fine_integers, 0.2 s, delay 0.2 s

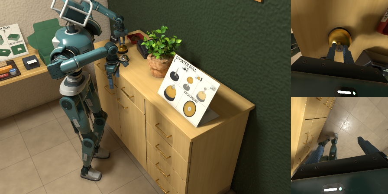R 399 -318 281, 0 0 -100, 0 -100 0, 110. L 193 522 78, 1 -1 -100, 80 61 0, 24. Base. Camera 877 -1624 1223, -18 77 -61, 98 20 -3
39932,-31806,28084,31415,-7,-3,11000,19344,52215,7779,13893,28074,-37,2391,0,0,0

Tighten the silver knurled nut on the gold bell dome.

39927,-31815,28081,31415,-6,0,11000,19348,52203,7674,24426,19602,174,0,0,-5,1
